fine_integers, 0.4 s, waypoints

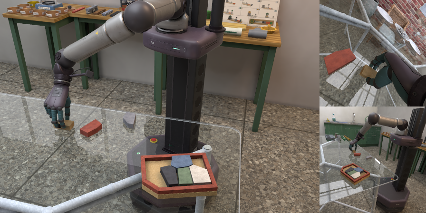R 581 -135 31, 0 0 -100, 91 41 0, 30, tips 15 21 124, 24 67 126, 6 67 125, -10 40 61, -21 40 55. Base. Camera 1150 682 659, -71 -48 -51, -57 82 2
58086,-13468,3125,-17085,-26316,-6,3044,1526,2137,12449,2367,6697,12553,580,6665,12522,-957,3990,6132,-2061,3965,5529,0,0,0

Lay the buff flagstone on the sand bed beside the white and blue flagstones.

56974,-7548,7253,-14199,-27985,12,1595,1693,3911,12068,2276,5859,12356,550,5841,12241,-956,3990,5838,-2059,3980,5294,1,-10,1
